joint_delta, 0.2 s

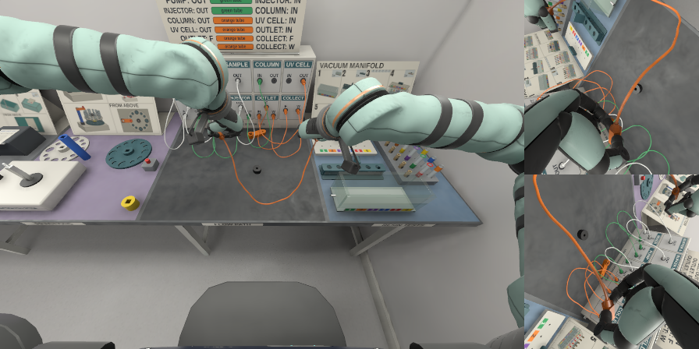R joints 83 61 -59 130 84 -102 35, 479 -143 1097, 56 -49 -67, 46 85 -25, 4, tips 15 27 91, 16 48 92, 6 38 53. L joints 112 57 -88 115 104 -84 30, 478 106 1100, 33 54 -78, -41 82 40, 3, tips 15 -27 91, 15 -48 92, 6 -38 53. Torso joints 268. Base. Head 0 46. Camera 125 0 1389, 62 0 -79, 0 -100 0

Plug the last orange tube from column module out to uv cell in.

R466516532476483582365496t501516491i502486491m500500500 L458491537503404570467497t502484491i503514491m500500501
